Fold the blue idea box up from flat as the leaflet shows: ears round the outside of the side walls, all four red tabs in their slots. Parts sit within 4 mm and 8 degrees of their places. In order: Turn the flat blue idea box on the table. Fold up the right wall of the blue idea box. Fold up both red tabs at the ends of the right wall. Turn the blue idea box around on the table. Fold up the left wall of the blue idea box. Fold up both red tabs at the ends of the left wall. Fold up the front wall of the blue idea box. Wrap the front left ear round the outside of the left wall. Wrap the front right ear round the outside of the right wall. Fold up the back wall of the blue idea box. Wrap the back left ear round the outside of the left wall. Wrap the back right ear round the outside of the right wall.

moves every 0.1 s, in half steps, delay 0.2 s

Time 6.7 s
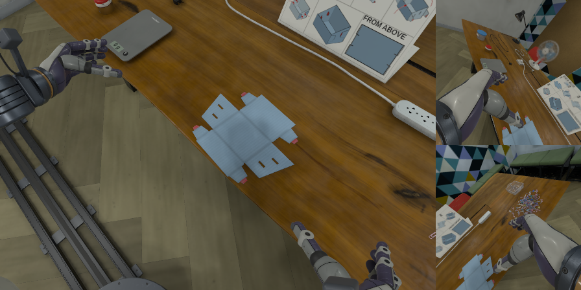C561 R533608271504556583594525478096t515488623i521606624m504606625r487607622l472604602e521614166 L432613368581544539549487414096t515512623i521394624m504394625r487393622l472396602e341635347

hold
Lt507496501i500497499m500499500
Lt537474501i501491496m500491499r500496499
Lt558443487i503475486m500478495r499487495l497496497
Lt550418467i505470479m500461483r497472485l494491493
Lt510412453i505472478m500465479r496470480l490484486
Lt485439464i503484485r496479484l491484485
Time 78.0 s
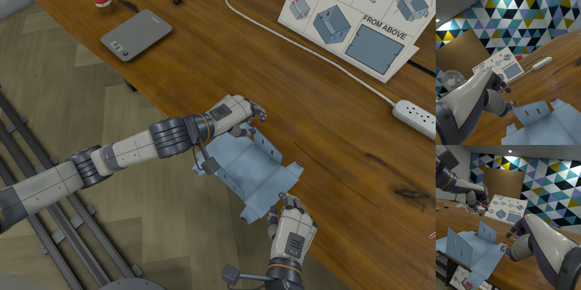C561 R519662302491567574550439561011t514528624i515565625m507544574r490540566l479539560e519651169 L510653347552583522435555447011t515472624i515435625m507456574r490460566l479461560e400674333

Lt499528501i499472499m498488523r499501512l500501505
Lt499547494i501452491m496454540r496477541l499493530
Lt500550486i502450483m497423529r494436546l495459545
Lt499537483i504468486m498427508r496418526l490421523
Lt499520487i506482489m501456493r500438501l490425496
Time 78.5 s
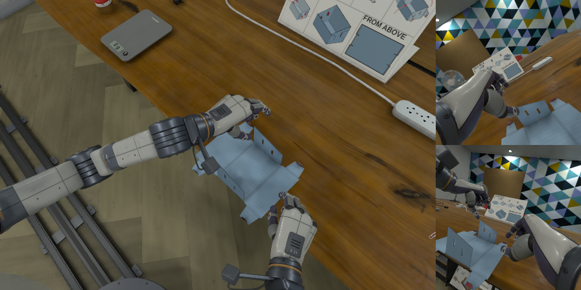C561 R519662302491567574550439561011t514528624i515565625m507544574r490540566l479539560e520651169 L509653347552583522435554447058t514497626i515407624m504443600r490459583l479463569e400674333

Lt501508493m502484493r503473492l497458482
Lt502504496r502486492l501487489
Ri500501500 Ll501494493
Rt500492502i499511501m499501505r500500501
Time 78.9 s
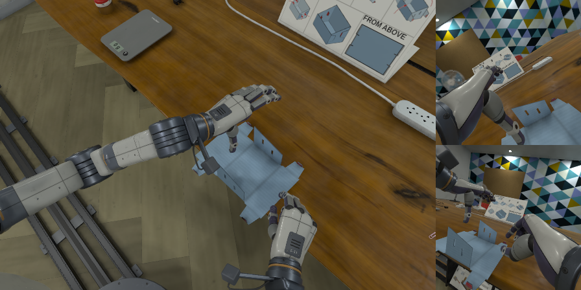C561 R519662302491567574550439561011t514528624i515565625m507544574r490540566l479539560e519651169 L509653347552583522435554447096t514535609i521372608m504371609r487378610l469381590e400674333

Rt499472501i499528499m498509522r499502514l500499505 Lt500500499
Rt499453494i502549490m497544540r497525542l499507529
Rt501451486i502550483m497576531r496565545l494540545
Rt499463482i506531486m497574510r498584522l489578524
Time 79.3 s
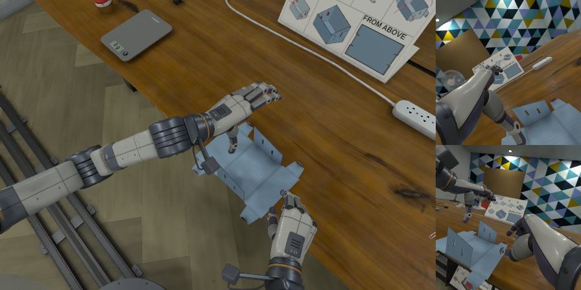C561 R519662302491567574550439561027t514519626i514577626m506545582r490540570l479538561e519651169 L509653347552583522435554447096t516537607i521370607m504369608r487370604l470377586e400674333

Rt500479485i505517489m502545493r500566496l491575497
Rt501491492m502517493l495546479
Rm502505497r501510494l501515488
R500502500t501503503i501494505m500495505r500495505l503495505 L502502498
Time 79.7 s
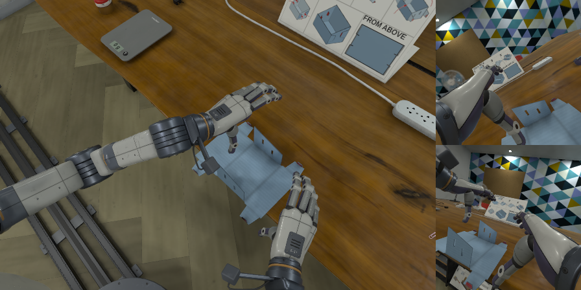C561 R519662302490567574550439561096t514465608i520627609m503627610r487625608l469615594e519651169 L509653347552583522435554447096t515536606i521370607m504369608r487370604l470377586e400674333

R500512498t500512509i500488510m500488510r500489509 L510514494
R500522496t500512509m500488509r500489509l502489510 L518528490
R502526496t500511507i500488508m500487508r500488508l501488509 L520534488e506508490
R504526496500498500500i500488508m500488508r500489507l500489508 L520534488e500500500
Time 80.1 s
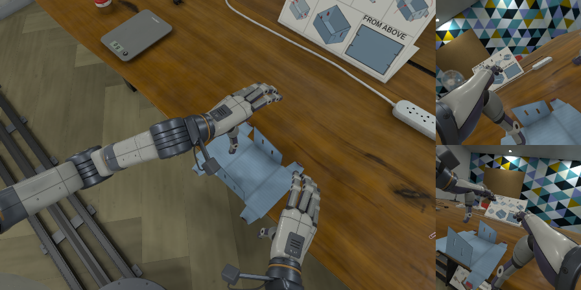C561 R519663302491567574550439561096t515468610i521624612m504624614r487624610l471616593e519652169 L510654347552583522435554447096t515536606i521370607m504369608r487370604l470377586e401674333

R502526498t500504502i500488507m500489506r500489506l500491506 L516534492500498500500e496494508
R502526496t500503502i500487505m500488503r500489504l500491505 L510532494e494500504
R500526496t500505503i500486503m500488501r500489502l501493504 L506534496
R502526498t500507504i500491501m500494500l501496502 L502534498
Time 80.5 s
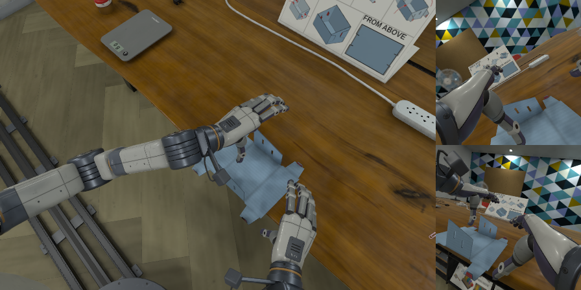C561 R520669301490567574550439562096t515479618i521609623m504609624r487610620l472603603e518654168 L514661344552583522436554446096t515536606i521370607m504369608r487370604l470377586e401674332

R502524500t500507504i500495500m500494501r500495500l500498501 L500530500
R502522500t500511504r500495500 L500530500
R500520502t500511502i500499500m500496500 L500530500
R500518504 L500528500
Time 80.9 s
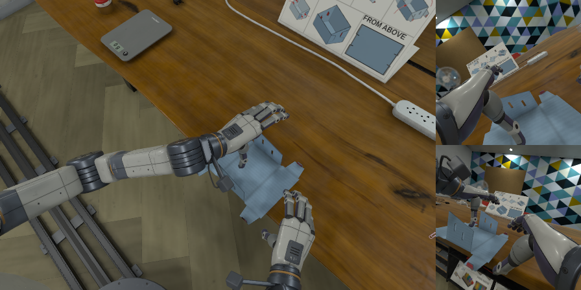C561 R520674301490567574550439562096t515486622i521595626m504598625r487599622l473596607e516658168 L515668344551583522436554446096t515536606i521370607m504369608r487370604l470377586e399677331

R500516506t500503500 L500526500
R500516506t500502500 L500522500
R500514506i500498500m500499500 L500516500
R500512506t500507501i500495500m500498500 L500514500
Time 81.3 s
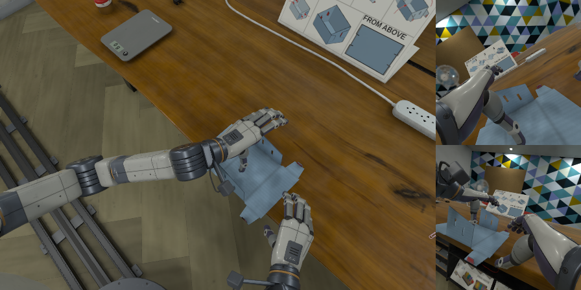C561 R520678302490567574550439562082t515497625i521595625m504594625r488595622l472596607e515661168 L515674344551583522436554446096t515536606i521370607m504369608r487370604l470377586e397680329

R500512506t500501500i500499500m500499500 L500512500
R500514506i500502500m500501500 L500512500
R500514506 L500514500
R500512506 L500516500
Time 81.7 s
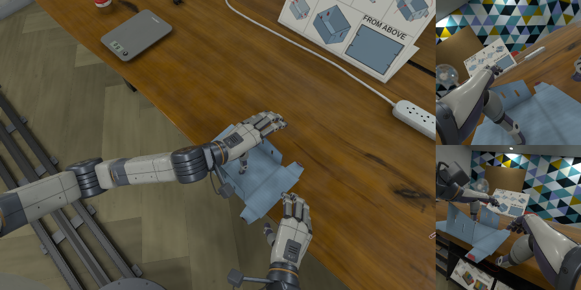C561 R520681303490567574550439562076t515501625i521591625m504593625r488595622l472596607e514663170 L515677344552583522436554446096t515536606i521370607m504369608r487370604l470377586e397681329

R500508506 L500516500
hold
hold
hold
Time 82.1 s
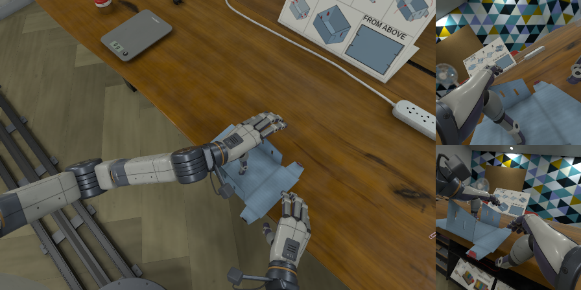C561 R520683304490567574550439562080t515499625i521594626m504594625r488595622l472596607e514665171 L515678344551583521435554446096t515536606i521370607m504369608r487370604l470377586e397681328

R494500510 L502518500t499502499
R486500518e504504518 L502522502
R482502524e502508522 L500524502
R484498522500502502500e500508522 L500528502
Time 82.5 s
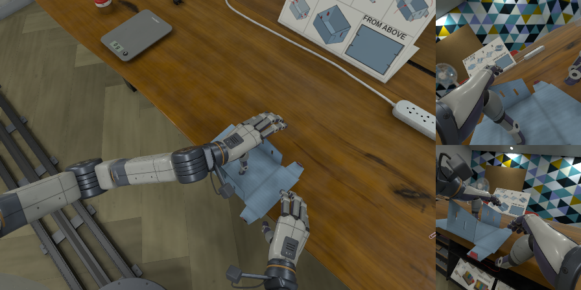C561 R519683305490567574550439562080t515499625i521594625m504594625r488595622l472596607e514666172 L515678344551584521435553446096t515536606i521370607m504369608r487370604l470377586e397681328

R494484516498508510500 Lt498502499
R502468508498516520500 Lt497502499
R506468506498520526500 Lt498502499
R504478506500520530500t501502500 L500528502t499502498
